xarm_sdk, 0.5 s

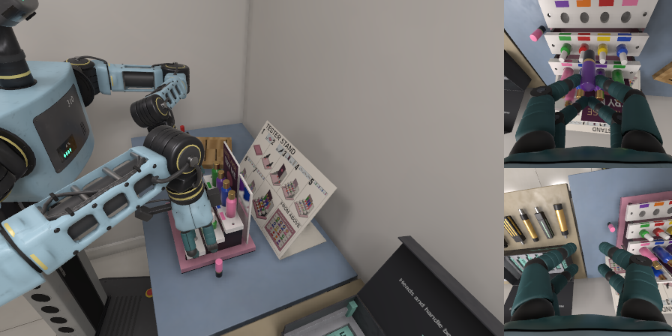R 453 -271 311, 15 3 -99, -20 98 0, 30, tips 18 -23 131, 19 23 131, -19 23 131, -19 -23 131. L 416 11 254, 44 3 -90, -26 96 -10, 15, tips 18 16 130, 19 -15 131, -19 -5 130, -19 5 130. Base. Camera 490 -622 767, 11 78 -61, 99 -9 7
right.set_servo_cartesian([452.7, -271.0, 310.6, -179.8, 8.6, -168.6])
right.set_gripper_position(230)
right.move_thumb(18.1, -23.4, 130.6)
right.move_index(18.6, 23.0, 131.1)
right.move_middle(-18.6, 23.2, 130.6)
right.move_ring(-18.6, -23.1, 130.9)
left.set_servo_cartesian([415.6, 11.2, 254.3, -173.9, 25.5, -162.4])
left.set_gripper_position(110)
left.move_thumb(18.2, 15.5, 130.1)
left.move_index(18.6, -15.2, 130.8)
left.move_middle(-18.6, -5.0, 129.6)
left.move_ring(-18.6, 5.3, 129.7)
base.move(0.0, 0.0, 0.0)

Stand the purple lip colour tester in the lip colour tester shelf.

right.set_servo_cartesian([452.8, -271.1, 310.4, -179.9, 8.6, -168.6])
right.set_gripper_position(228)
right.move_thumb(18.1, -23.4, 130.5)
right.move_index(18.6, 22.6, 131.0)
right.move_middle(-18.6, 23.3, 130.6)
right.move_ring(-18.6, -23.2, 130.9)
left.set_servo_cartesian([418.6, -61.2, 152.2, -172.5, 25.6, -159.3])
left.set_gripper_position(0)
left.move_thumb(18.2, -0.3, 123.8)
left.move_index(18.6, 10.3, 118.1)
left.move_middle(-18.6, 16.2, 116.3)
left.move_ring(-18.6, -15.8, 116.4)
